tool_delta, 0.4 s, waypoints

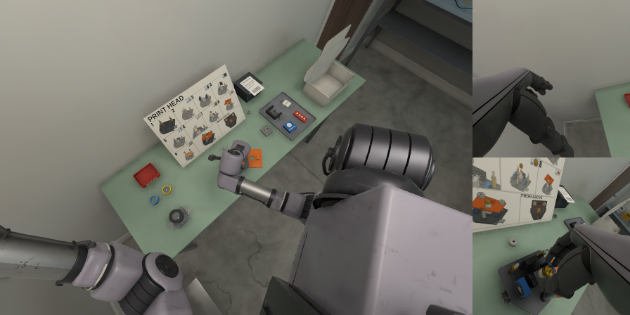R 1 817 340, 1 100 -1, 30 1 95, 29, tips 15 24 125, 22 68 125, 5 68 125, -12 41 61, -27 39 56. L -465 415 -7, 0 100 0, 92 0 -40, 96, tips 15 12 123, 26 -105 124, 5 -106 125, -16 -106 122, -40 -102 103. Base. Head -66 68. Camera 1764, 0 93 38, 100 0 0

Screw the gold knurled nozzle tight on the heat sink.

R499499500500500397499t500501500i500501500m500500500r500499505l500499504 L500500500 B500500500
